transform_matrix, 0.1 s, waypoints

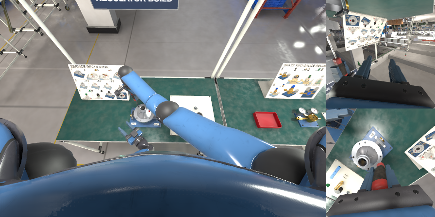R 535 198 233, 0 0 -100, 58 81 0, 30. L 346 257 176, 65 76 3, -75 63 22, 49. Base. Camera 92 1 942, 45 1 -89, 2 -100 0
right matrix: -0.815 0.580 -0.002 0.535 0.580 0.815 -0.004 0.198 -0.001 -0.004 -1.000 0.233; gripper: 0.030
left matrix: -0.145 -0.750 0.646 0.346 0.164 0.625 0.763 0.257 -0.976 0.217 0.032 0.176; gripper: 0.049
base: 0.000 0.000 0.000

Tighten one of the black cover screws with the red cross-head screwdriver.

right matrix: -0.057 0.998 0.002 0.534 0.998 0.057 -0.004 0.197 -0.004 0.002 -1.000 0.231; gripper: 0.001
left matrix: -0.144 -0.750 0.646 0.346 0.167 0.625 0.763 0.258 -0.975 0.217 0.035 0.176
base: 0.000 0.000 -0.001
